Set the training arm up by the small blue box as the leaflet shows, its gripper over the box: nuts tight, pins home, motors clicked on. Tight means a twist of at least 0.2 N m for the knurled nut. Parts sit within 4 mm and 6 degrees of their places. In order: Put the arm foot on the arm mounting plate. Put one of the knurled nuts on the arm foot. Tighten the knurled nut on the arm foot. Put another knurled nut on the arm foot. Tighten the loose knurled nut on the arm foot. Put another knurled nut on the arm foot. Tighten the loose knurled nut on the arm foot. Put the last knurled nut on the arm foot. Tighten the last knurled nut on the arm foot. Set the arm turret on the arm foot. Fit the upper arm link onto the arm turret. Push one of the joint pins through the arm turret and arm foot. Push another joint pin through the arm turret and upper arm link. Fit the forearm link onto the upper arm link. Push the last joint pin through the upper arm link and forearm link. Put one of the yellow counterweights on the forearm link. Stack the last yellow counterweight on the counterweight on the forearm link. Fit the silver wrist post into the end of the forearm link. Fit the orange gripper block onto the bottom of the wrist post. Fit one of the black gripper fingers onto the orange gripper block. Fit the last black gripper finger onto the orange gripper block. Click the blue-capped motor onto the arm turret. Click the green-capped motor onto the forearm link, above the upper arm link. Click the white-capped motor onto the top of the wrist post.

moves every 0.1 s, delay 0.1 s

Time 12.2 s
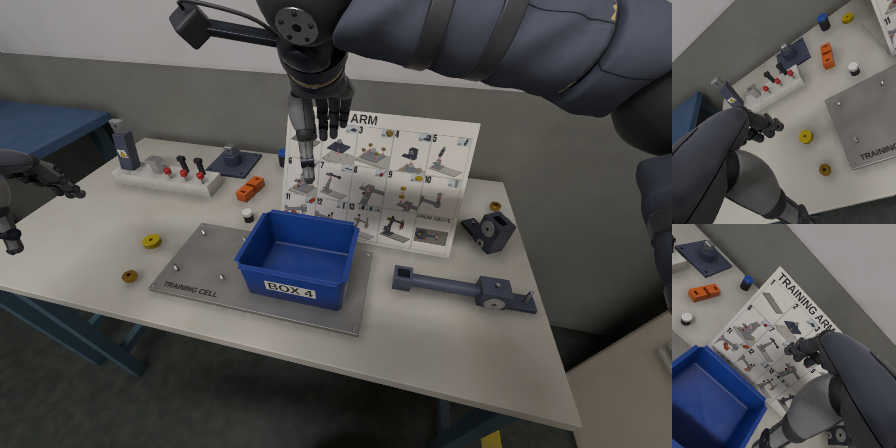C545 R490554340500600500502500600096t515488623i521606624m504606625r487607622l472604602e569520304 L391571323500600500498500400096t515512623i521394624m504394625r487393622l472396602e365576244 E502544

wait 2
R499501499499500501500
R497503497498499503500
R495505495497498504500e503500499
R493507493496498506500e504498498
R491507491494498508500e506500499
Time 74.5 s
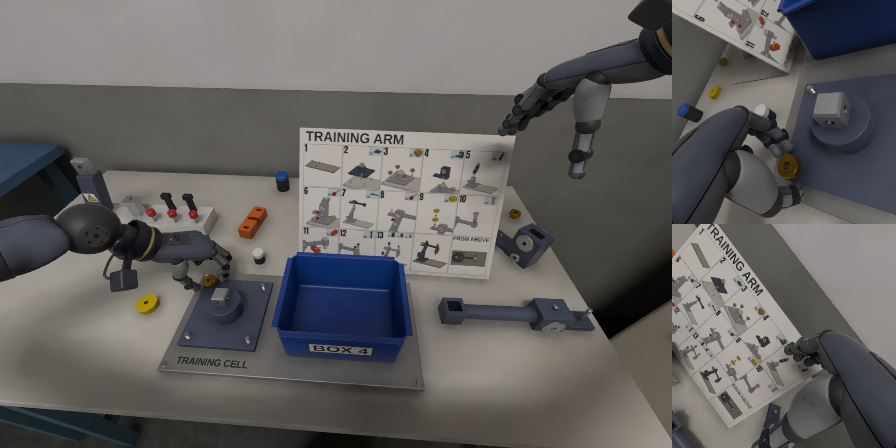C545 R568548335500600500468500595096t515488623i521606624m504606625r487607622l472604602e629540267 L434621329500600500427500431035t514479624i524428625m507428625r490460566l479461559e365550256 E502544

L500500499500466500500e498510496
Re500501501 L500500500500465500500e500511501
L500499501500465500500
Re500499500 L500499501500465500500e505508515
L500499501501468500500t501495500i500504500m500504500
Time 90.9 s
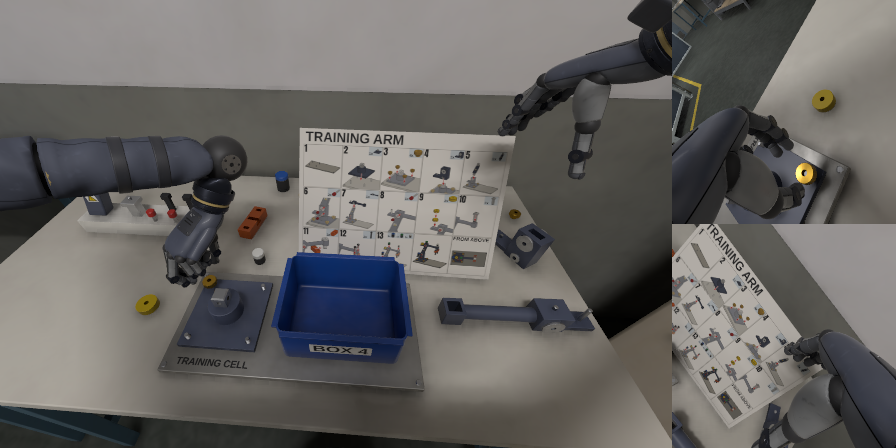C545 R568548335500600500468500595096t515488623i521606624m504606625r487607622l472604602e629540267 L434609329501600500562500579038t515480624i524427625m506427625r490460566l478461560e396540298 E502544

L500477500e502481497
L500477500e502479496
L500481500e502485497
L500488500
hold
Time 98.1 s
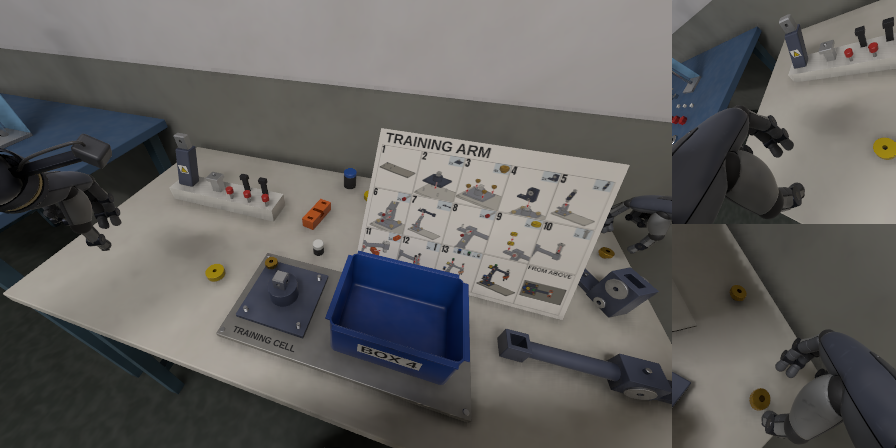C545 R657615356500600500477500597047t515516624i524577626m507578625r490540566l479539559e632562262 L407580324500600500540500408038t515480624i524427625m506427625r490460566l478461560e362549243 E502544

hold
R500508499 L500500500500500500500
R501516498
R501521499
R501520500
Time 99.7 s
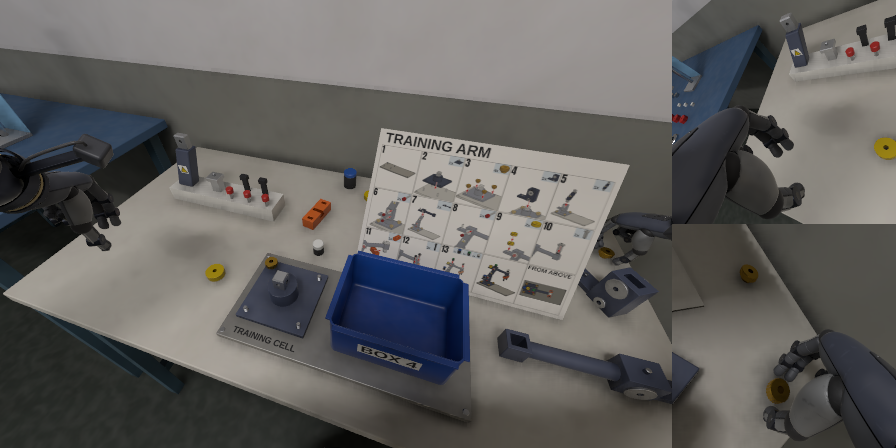C545 R657626356500600500477500597032t515522624i524569626m507571625r490540566l479539559e631567263 L407580324500600500540500408038t515480624i524427625m506427625r490460566l478461560e362549243 E502544

Rt500504500i500494500m500495500
Rt500504500i500494500m500495500
Rt500504500i500494500m500495500
Rt500502500i500498500m500495500
Rt499500500m500495500
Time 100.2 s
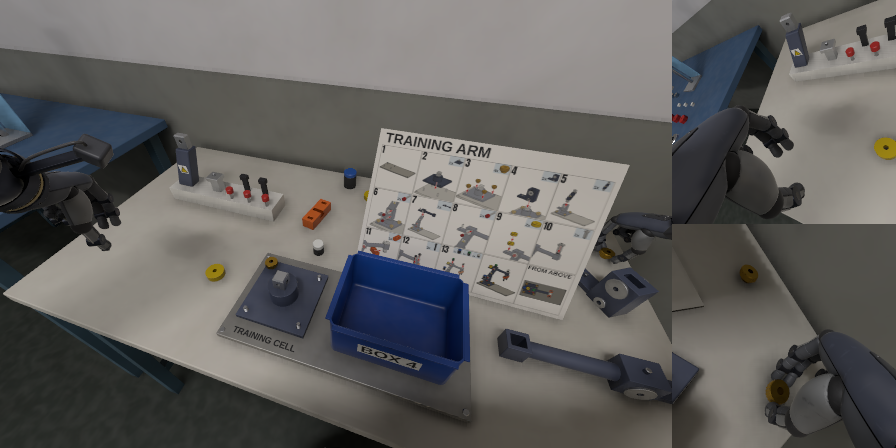C545 R657626356500600500477500597022t515526625i524563626m507563625r490540566l479539559e631567263 L407580324500600500540500408038t515480624i524427625m506427625r490460566l478461560e362549243 E502544

Rm500495500
Rt500506499i499495499m499498499
Rt501514497i499492498m499497498r500500498l500500498
Rt501516496i499492497m499496497r500500497
Rr500500497l501500497
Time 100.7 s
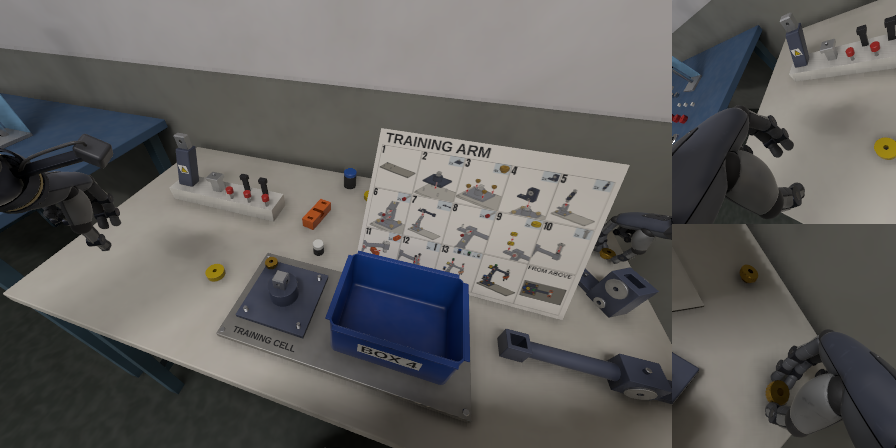C545 R657626356500600500477500597020t515527625i524561626m506561625r490540564l479539558e631567263 L407580324500600500540500408038t515480624i524427625m506427625r490460566l478461560e362549243 E502544

Ri498492498m500494498r500500497
Rt502514497i498491498r500500497l501500498
Rr500500497l500500498
R500498500
R499489501t502515496r500501497l500500498
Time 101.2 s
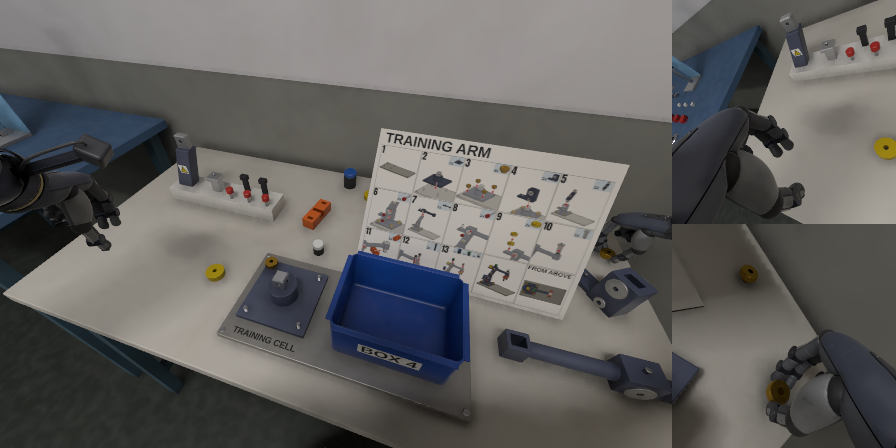C545 R657626356500600500477500597019t515527625i524561626m506561625r490540560l479540555e631567263 L407580324500600500540500408038t515480624i524427625m506427625r490460566l478461560e362549243 E502544

R498476502t502516496i498490497l500501498
R495461504r500501497l500501498
R491451507m500493497r500501498l500501498
R487445509t502517495l500501498
R484443509r500501499e500479505
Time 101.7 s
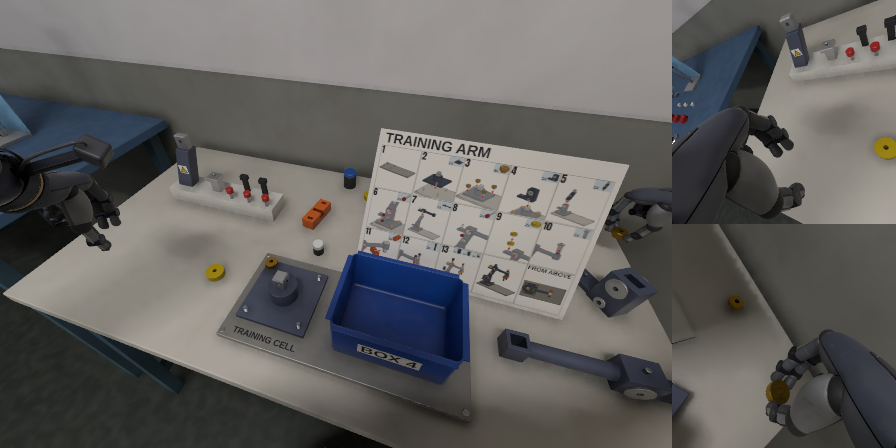C545 R653605359500600500477500597019t515527625i524561626m506561625r490541557l478541552e632560263 L407580324500600500540500408038t515480624i524427625m506427625r490460566l478461560e362549243 E502544

R481443508500500501500r499501499l500501499
R478443507t502518495i498489496r499501499
R473445507r500502499
R470447506
R466450505t502519494r500501500
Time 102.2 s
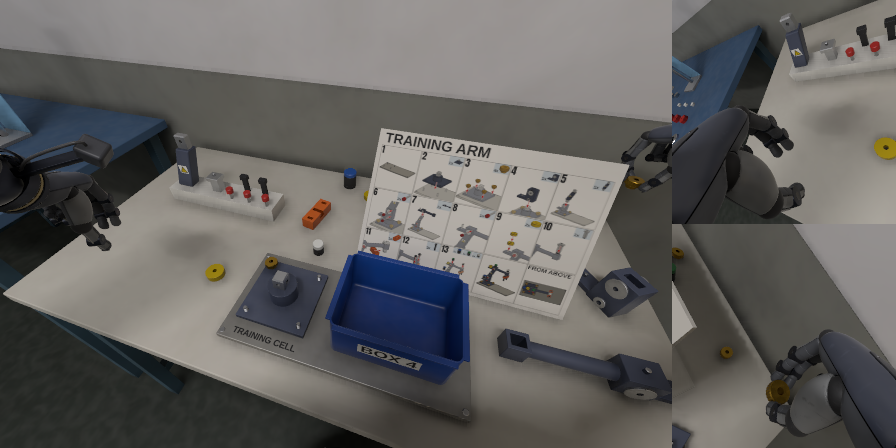C545 R638571363500600500478500597019t515527624i524561626m506561625r490543556l478542551e630550266 L407580324500600500540500408038t515480624i524427625m506427625r490460566l478461560e362549243 E502544

R463452504m500492497
R459455503e493482510
R456458502e493480508
R452463501e492484510
R449467500
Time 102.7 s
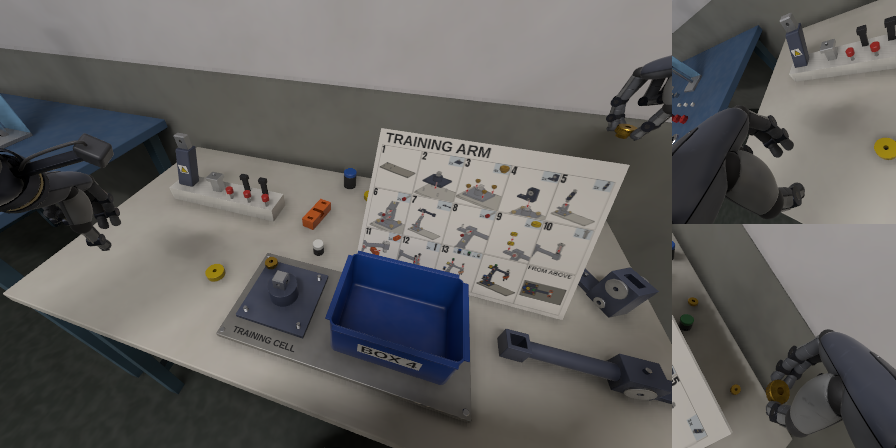C545 R617551363500600500478500597019t515527624i524561626m507561625r490543556l478542551e627541272 L407580324500600500540500408038t515480624i524427625m506427625r490460566l478461560e362549243 E502544

R447471499
R444475497
R442481496
R442486495e488488512
R441490494e487489513
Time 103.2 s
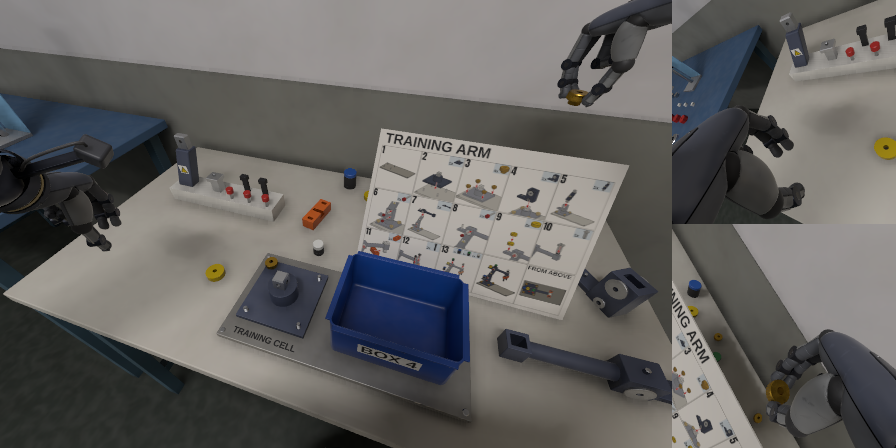C545 R586538361500600500478500597019t515527624i524561626m507561625r490543556l478542551e620535279 L407580324500600500540500408038t515480624i524427625m506427625r490460566l478461560e362549243 E502544

R440496492e486491514
R440502491e486492514
R441506491
R442511490
R443517489
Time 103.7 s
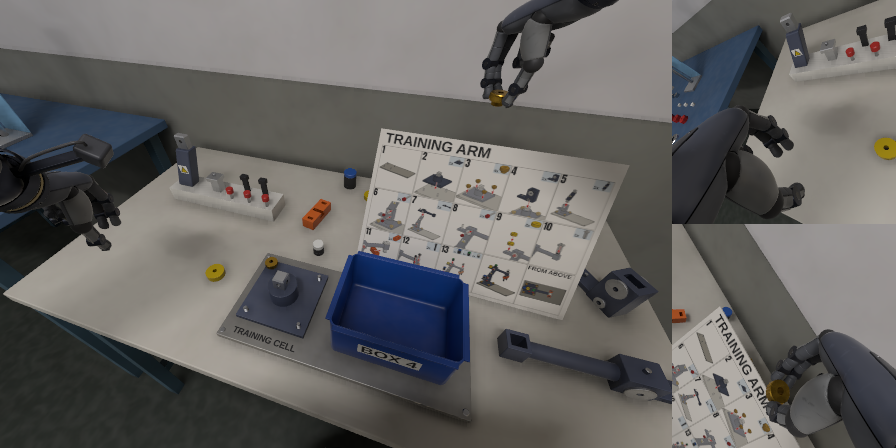C545 R553540356500600500478500597019t515527624i524561626m507561625r490543556l478542551e612531287 L407580324500600500540500408038t515480624i524427625m506427625r490460566l478461560e362549243 E502544

R444522489
R446525488e481499516
R449530487t503519495m499492496
R452533487
R455537487
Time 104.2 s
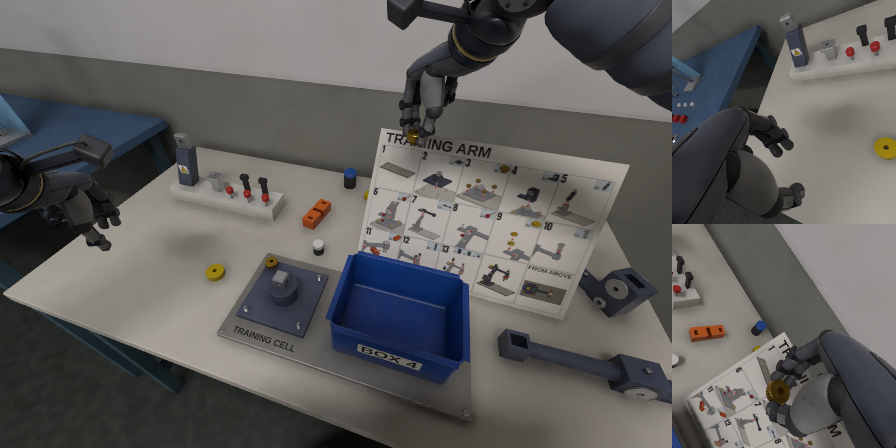C545 R525555349500600500478500597019t515527624i524561626m506561625r490543556l478542551e601533296 L407580324500600500540500408038t515480624i524427625m506427625r490460566l478461560e362549243 E502544

R457540487
R460544486e478511516
R463546486
R467548486500500500500
R470550486
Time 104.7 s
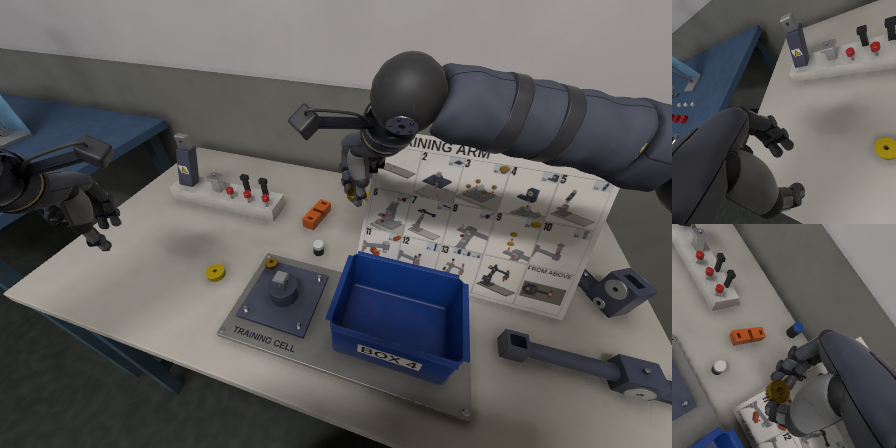C545 R502583341500600500478500597019t516527625i524561626m506561625r490543556l478542551e589541305 L407581324500600500540500408038t515480624i524427625m506427625r490460566l478461560e362549243 E502544

R474552486
R477552487e479525510
R481548488e482522507 Le500500500
R485542489e486520505
R490532492
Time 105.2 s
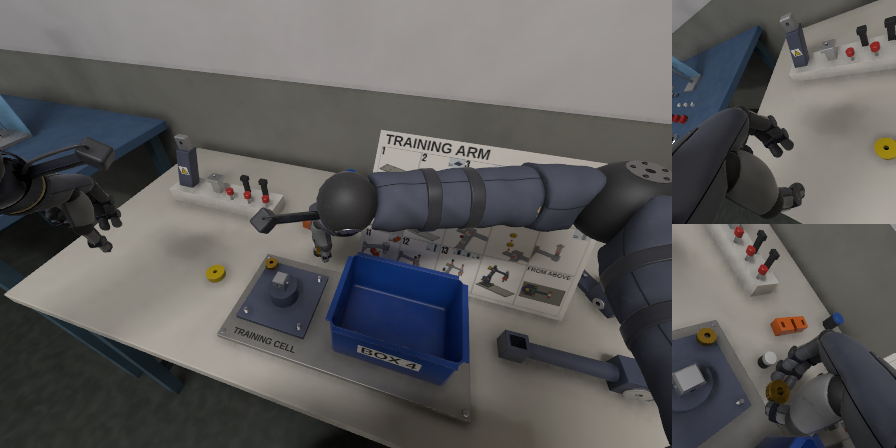C545 R491606334500600500478500597019t516527625i524561626m506561625r490543556l478542551e578553310 L407580324500600500540500408038t515480624i524427625m506427625r490460566l478461560e362549243 E502544

R494519495
R498510498
R499503499
hold
Rt501519494m500493497
R501500500
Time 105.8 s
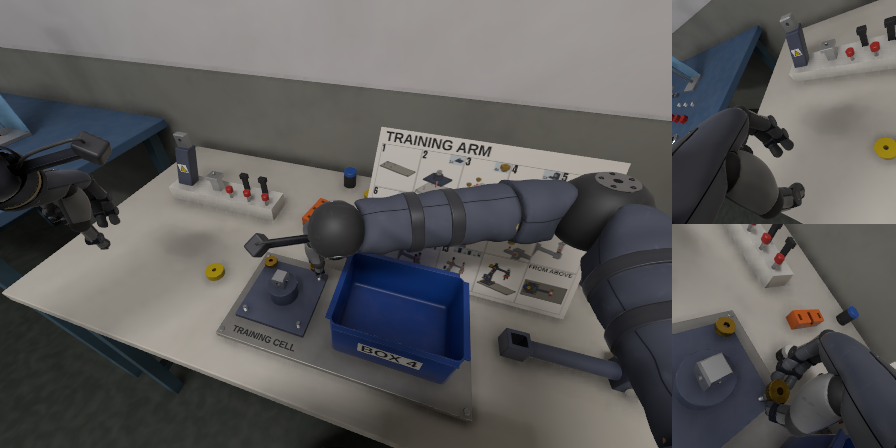C545 R489611333500600500478500597019t516527625i524561626m506561625r490543556l478542551e576556310 L407580324500600500540500408038t515480624i524427625m506427625r490460566l478461560e362549243 E502544

R501506501500500502500
R502511501499500503500
R502512501499500503500
R502509501
R501508500500500501500
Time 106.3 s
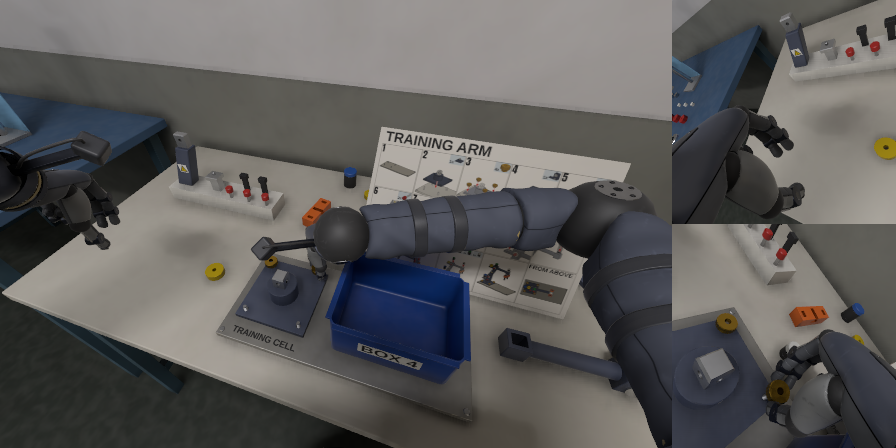C545 R490616333496600499477500597019t515527624i524561626m506561625r490543556l478542551e579560309 L407580324500600500540500408038t515480624i524427625m506427625r490460566l478461560e362549243 E502544

R500506500
R500506500
R500506500
hold
hold
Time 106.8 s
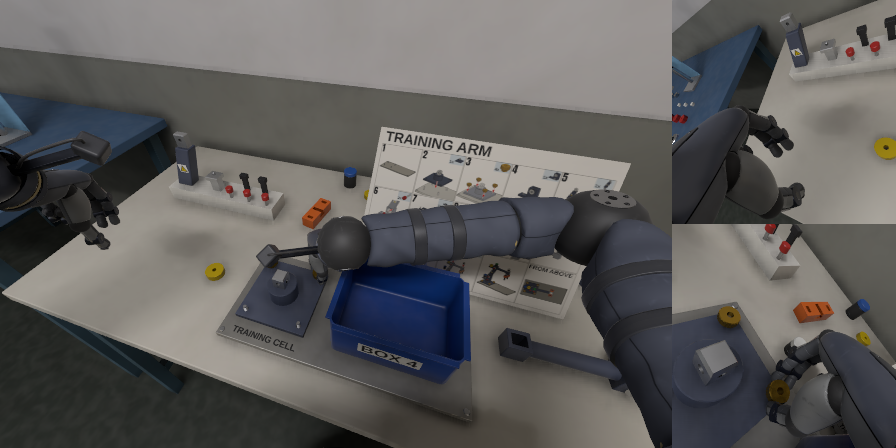C545 R490619334496600499477500597019t515527624i524561626m506561625r490543556l478542551e579562309 L407580324500600500540500408038t515480624i524427625m506427625r490460566l478461560e362549243 E502544

hold
R500500499500510500500
R500500499500519500500e483502504
R500499500500522500500
R500500500500522500500t502514496i499491497m500494498 L500500499
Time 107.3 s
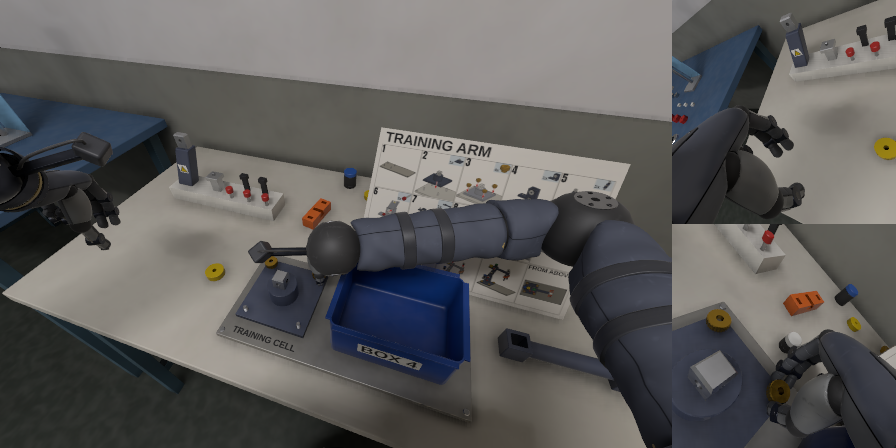C545 R490620334495600500504500600019t514527624i524561626m506561625r490543556l478542551e573564310 L407580324500600500540500408038t515480624i524427625m506427625r490460566l478461560e362549243 E502544

R500500500500514500500t501505499i500497499m500498499
Rt500499500i500501500m500501500
Rt501498500i499503500m500502500
Rt501497500i499504500m500503500
Rt501496500i500505500m500504500
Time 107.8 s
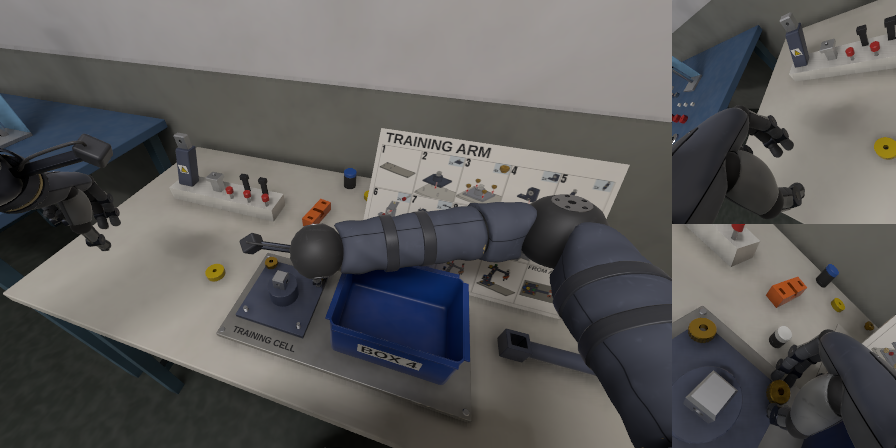C545 R490620334495600501512500599024t514524624i524564626m507564625r490543556l478542551e570565311 L407580323500600500540500408038t515480624i524427625m506427625r490460566l478461560e362549243 E502544

Rt501494500i500509500m500508500r500498503l501498504
Rt501498500r500499503l500499503
Ri500504499r500498506l501498506
Rr500499504l500499503
R500499500500498500500t500501500l500500503
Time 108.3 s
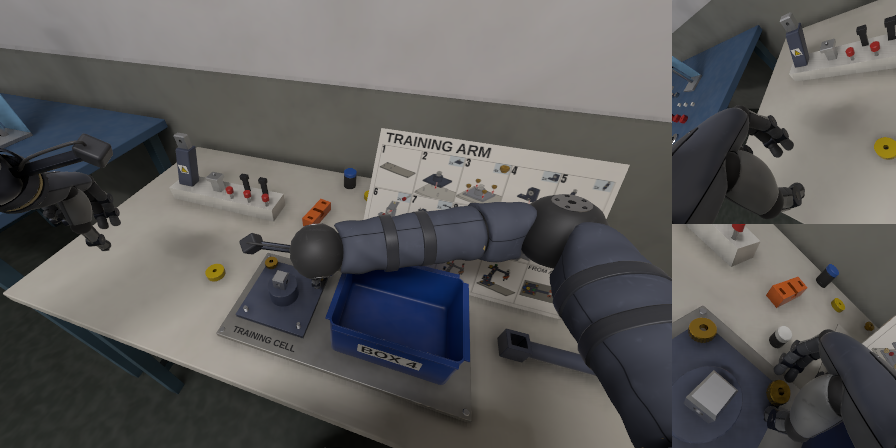C545 R490620334495600501512500599035t515521624i524572625m507572625r490541562l478539556e570565311 L407580323500600500540500408038t515480624i524427625m506427625r490460566l478461560e362549243 E502544

R500499500500486499500r500500502l500500502
R500500500500472499500r500500502e524490496
R501500500500459500500r500500502
R501499499500451500500r500500502l501500501
R500498499500452500500r500500502e529485491
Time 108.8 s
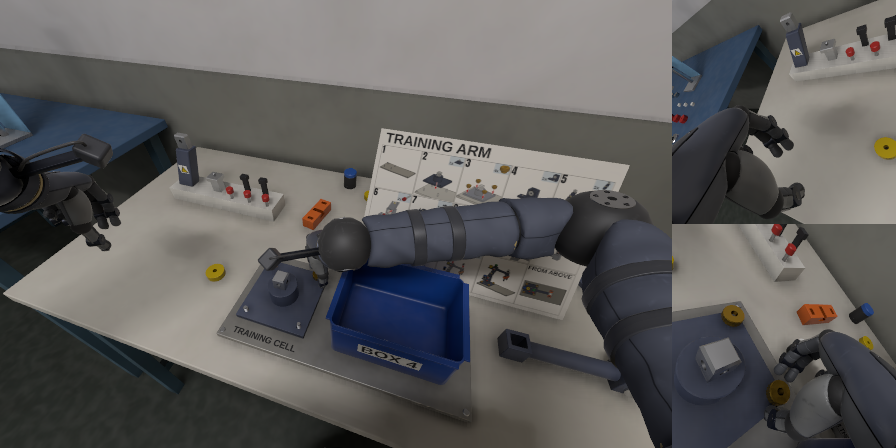C545 R490620334498600498456500590035t515522624i524572625m507572625r490541564l478539558e583561308 L407580324500600500540500408038t515480624i524427625m506427625r490460566l478461560e362549243 E502544

R500496500500456500500l501500501e519477494
R500494500500459500500r500499501e512479496
R499494500500463501500
R500495501500466501500
R500497501500466501500
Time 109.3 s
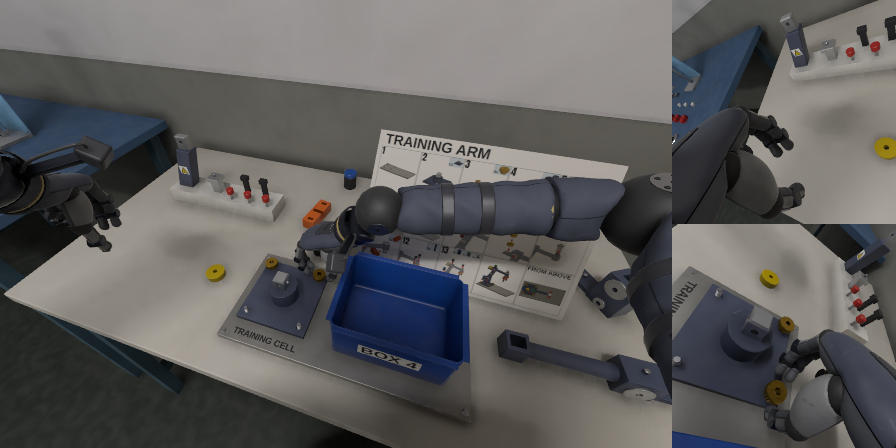C545 R490618334500600498405501530035t515522624i524572625m507572625r490540566l479539559e588554306 L407581324500600500540500408038t515480624i524427625m506427625r490460566l478461560e362549243 E502544

R499498500500464501500e493511503
R500500499500463500500
R500499500501460500500
R500500500501453500500
R500500499501449500500e459512511
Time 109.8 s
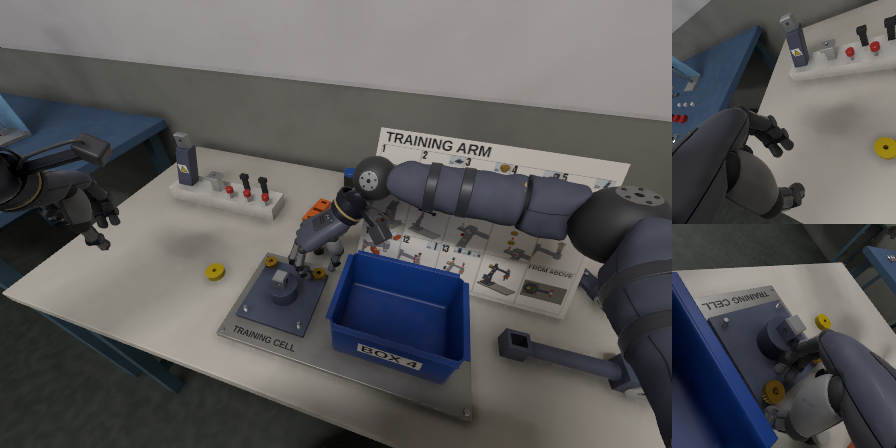C545 R490617333501600499412500453035t515522624i524572625m507572625r490540566l479539559e579562309 L407580323500600500540500408038t515480624i524427625m506427625r490460566l478461560e362549243 E502544

R499500499500447500500
R499500500500447500500e447499508
R500501500500447500500
R501503500501451500500
R501508500501459500500e460497499
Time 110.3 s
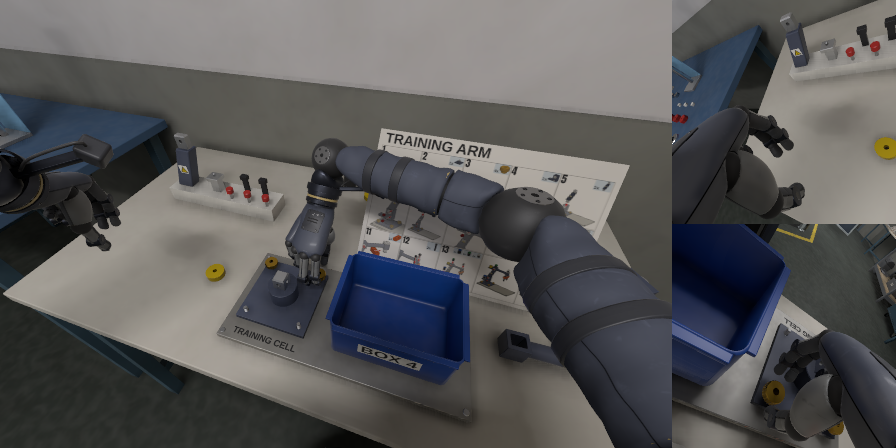C545 R490617333499600499479499402035t515522624i524572625m507572625r490540566l479539559e553563312 L407580323500600500540500408038t515480624i524427625m506427625r490460566l478461560e362549243 E502544

R501509500501472499500t500505500i500496500m500495500
R500504501501487499500
Rm500495500
Rt500504500i500496500m500495500
Rt500504500i500496500m500495500
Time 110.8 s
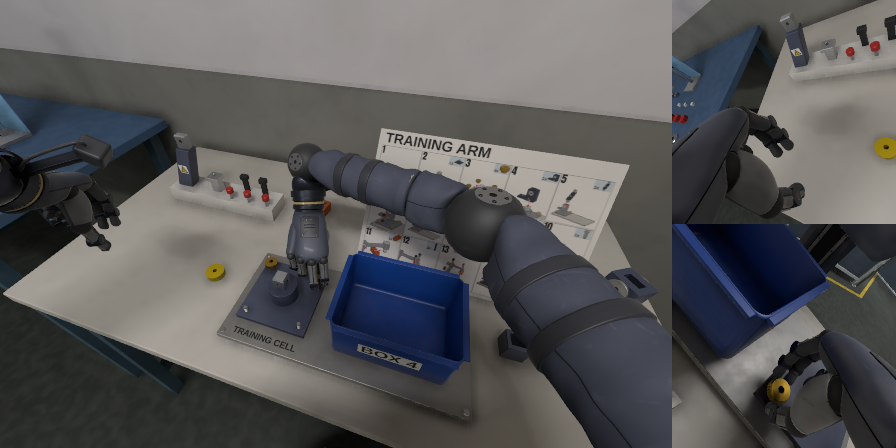C545 R490620333500600500505500400025t515527624i524567625m507566625r490540566l479539559e545563311 L407580323500600500540500408038t515480624i524427625m506427625r490460566l478461560e362549243 E502544

Rt500504500i500496500m500499500
Rt500499500i499496500
Rt500503499i499500500m500497499
Rt501509498i499497499m499494498r500501498l500500499
Rt501513496i499495498m499492497r500500497l500500497
R500500500500508500500t501512497
R500500500500521500500r500500497
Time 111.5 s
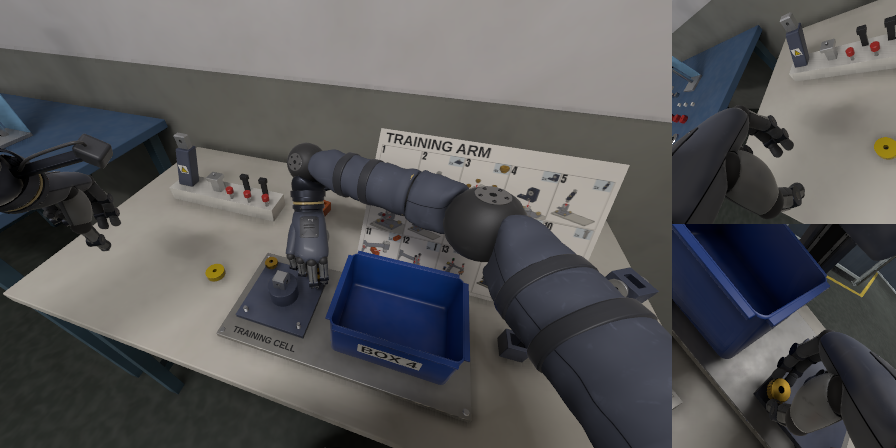C545 R490620333500600500500500400020t515529624i524565625m506564625r490540563l479540557e547563312 L407580323500600500540500408038t515480624i524427625m506427625r490460566l478461560e362549243 E502544

R501500500500535500500r500500497l501501498
R501500500500546500500t500511497l501501498e548504499
R500500500500551501500t500512497i499494499r500500497l501501498
R500500500500552501500t501514496m500492497l500500498e554500493
R500500500500552501500t501515495i499493498r500501497l500500498
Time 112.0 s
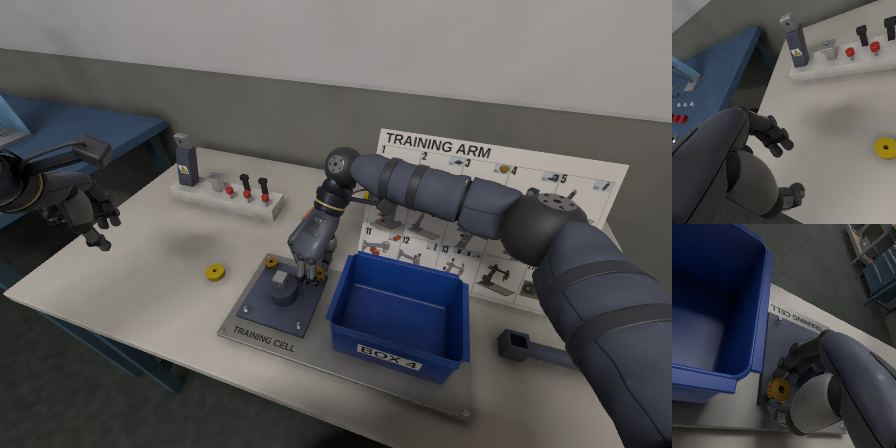C545 R490620333500600500426500433019t515529624i524564625m506564625r490540560l479541554e571565311 L407580324500600500540500408038t515480624i524427625m506427625r490460566l478461560e362549243 E502544

R500500500500551500500t501514496i499494498m500493498l500500498
R500500500500547501500t501516495i499493497m500491497r500501498l500501498e535478491
R500500501500540501500i499493498
R500500501500535500500r499501499
R500500501500533500500t501515496m500492497l500501499
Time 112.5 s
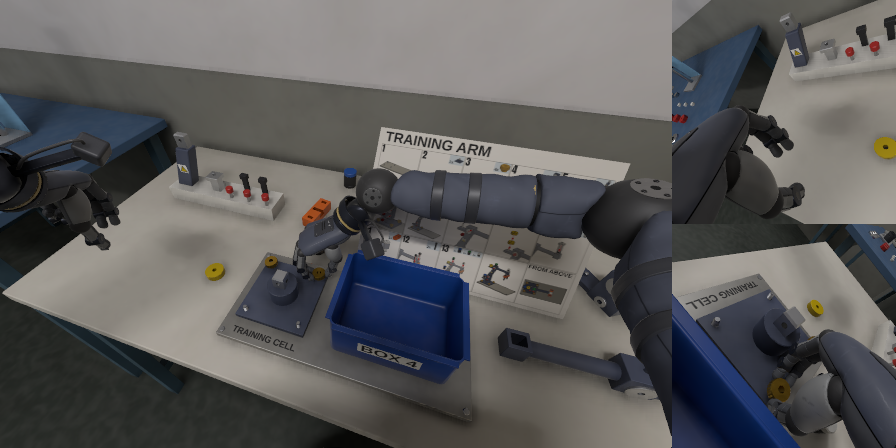C545 R490619333501600500400501509019t515530624i524564625m506564625r490541557l479541552e587554307 L407580324500600500540500408038t515480624i524427625m506427625r490460566l478461560e362549243 E502544

R500500500500532500500t500511497i499495499m500494498r500501499e504482498
R500500500500531500500r500501499e503502499
R500501500500532500500t501513497m500493498e503523499 Le499499500
R500501500500538500500t501512497r500501499e497538500
R500500501500546500500t502513496
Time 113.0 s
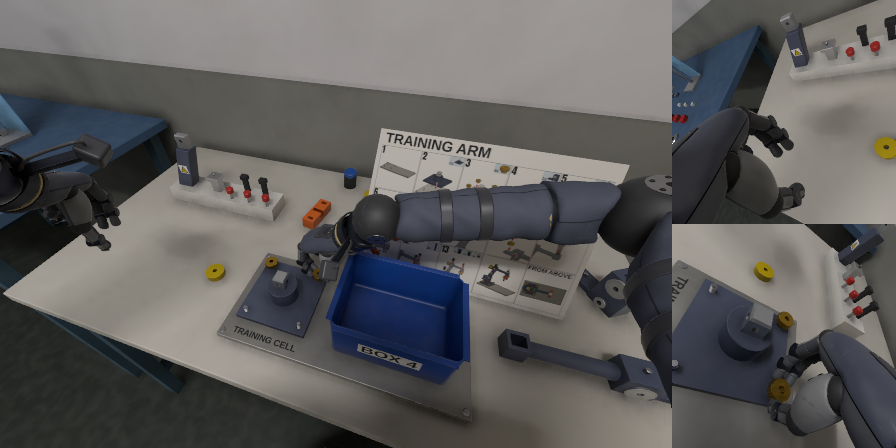C545 R490620333500600499431501572019t514530624i524564625m507564626r490543556l478542551e587559306 L407580323500600500540500408038t515480624i524427625m506427625r490460566l478461560e362549243 E502544

R500500501500551500500t502515496i498493498m499491497
R500501501501552500500t502516495m499491496
R500500501501547500500
R500500501500540499500i499493498m500492497e463500509
R500500501500526499500
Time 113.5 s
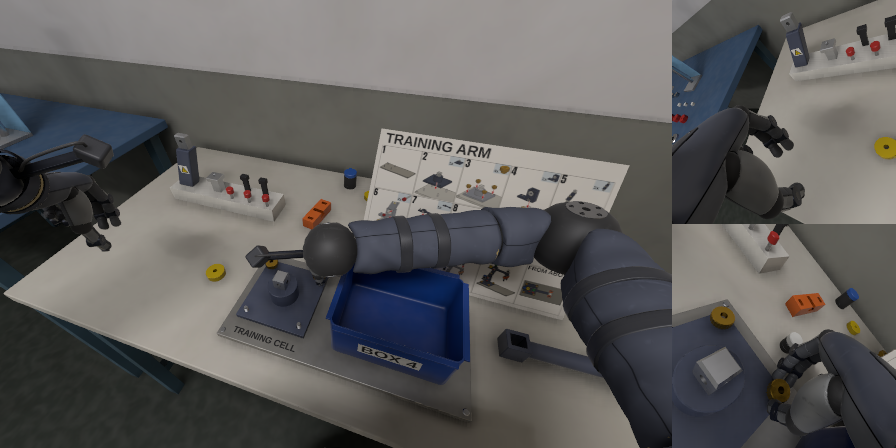C545 R490620333499600500503500600019t515529624i523563625m506563625r490543555l478542551e571566310 L407580323500600500540500408038t515480624i524427625m506427625r490460566l478461560e362549243 E502544

R501500501500511499500
hold
hold
Rt502516495i499495498m500493497
Rt501507498i500498499m500497499
Rt500499500i500501500m500501500
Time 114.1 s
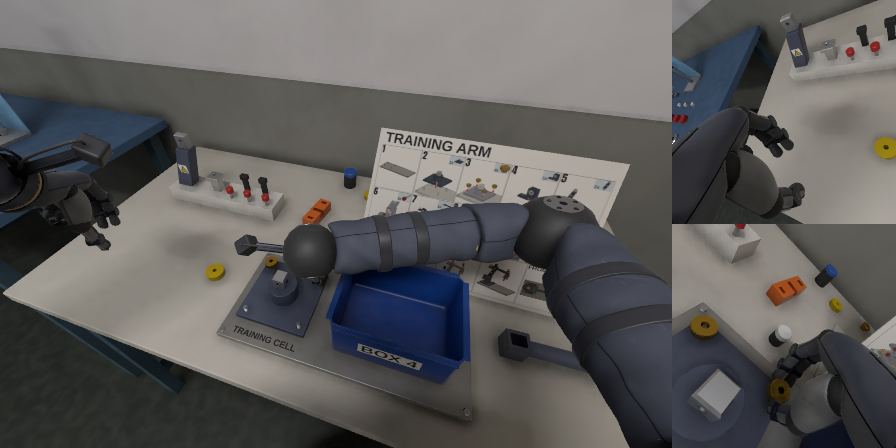C545 R490619333500600500512500599020t514529624i524563625m507564625r490543555l478542551e568566311 L407580324500600500540500408038t515480624i524427625m506427625r490460566l478461560e362549243 E502544

Rt500498500i500502500m500502500
R500500500t500498500i500503500m500503500
Rt500497500i500504500m500504500
Rt500495500i500506501m500507500r500499502l500499501
Rt500496500r500498506l501498505
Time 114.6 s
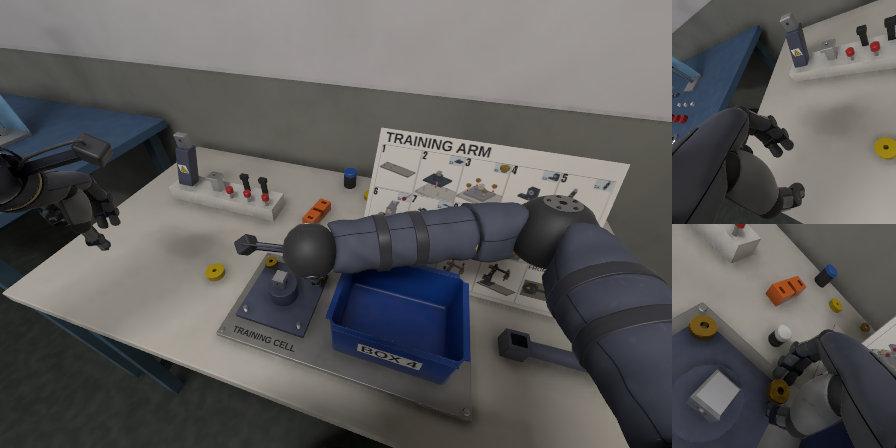C545 R490619333500600500512500599029t515524624i524568625m507568625r490543556l478542551e568565311 L407580323500600500540500408038t515480624i524427625m506427625r490460566l478461560e362549243 E502544

Rr500499505l500498504
Rr500499507l500498506
R500500500500499500500i500501500l500499504
R500500500500489500500r500499504l501499504
R501500500500476500500
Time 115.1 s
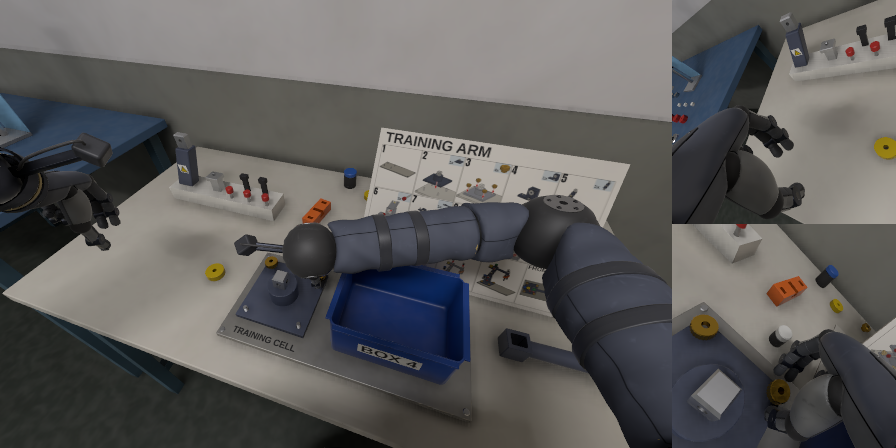C545 R490620333500600500500500600035t514521624i524572626m507572625r490540565l479539559e570565311 L407580323500600500540500408038t515480624i524427625m506427625r490460566l478461560e362549243 E502544

R501500500500463500500e531489494
R501500500500453500500r500500501
R500498500500451500500
R500496499499453500500e526483492
R501495500499457501500e519476494
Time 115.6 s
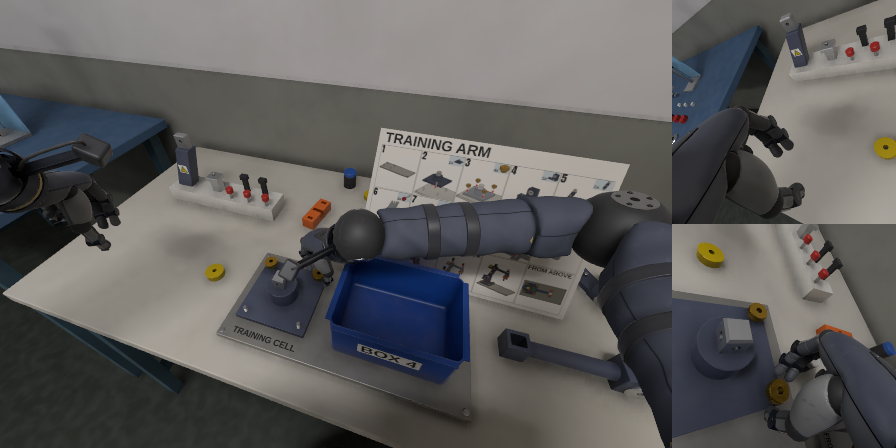C545 R490619333502600500431501572035t514521624i524572626m507572625r490540566l479539559e586558307 L407580323500600500540500408038t515480624i524427625m506427625r490460566l478461560e362549243 E502544

R501494501500461501500e510481497
R500495501500464501500e504493499
R500496500499465501500e500506500
R500497500499465501500e495510502
R500500500500465501500
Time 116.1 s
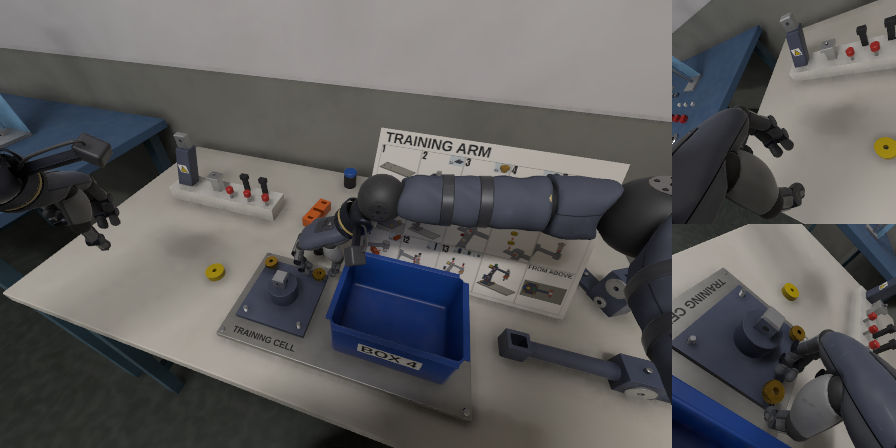C545 R490617333501600500401501511035t514521624i524572626m507572625r490540566l479539559e588556306 L407580324500600500540500408038t515480624i524427625m506427625r490460566l478461560e362549243 E502544

R499500500500462500500
R500501500500456500500e474515508
R500500500500451500500
R499500500500449500500
R499500499500448500500
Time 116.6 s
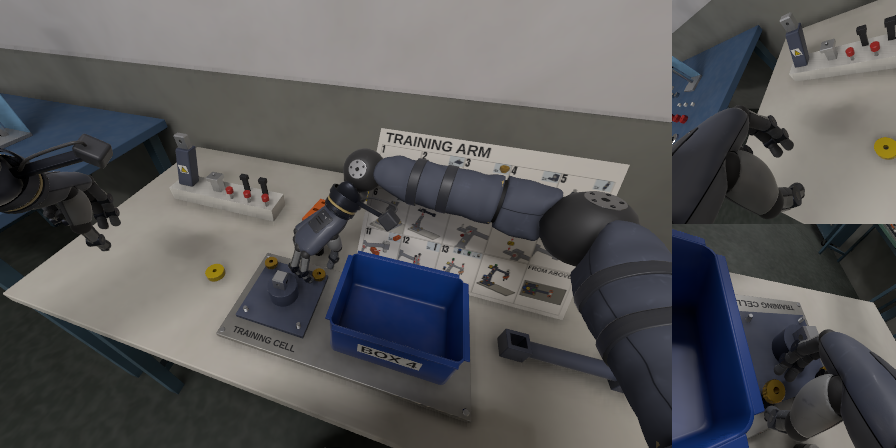C545 R490617333500600500432500427035t514521624i524572626m507572625r490540566l479539559e572564311 L407580323500600500540500408038t515480624i524427625m506427625r490460566l478461560e362549243 E502544

R500500499500447500500e447496506
R500502500501449499500
R500506501501456499500
R500509500500467499500t501505500i500494500m500495500
R501506500501483499500
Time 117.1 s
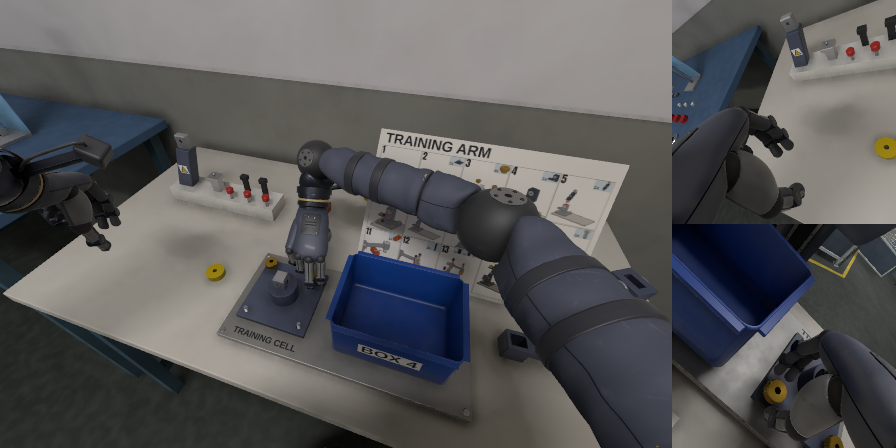C545 R490620333499600499503499400031t515524624i524569626m507570625r490540566l479539559e547564311 L407580323500600500540500408038t515480624i524427625m506427625r490460566l478461560e362549243 E502544

R501502500501495499500i500494500m500495500
Rt500504500i500494500m500495500
Rt500504500i500494500m500495500
Ri500496500m500495500
Rt500503499i499496499m500498499
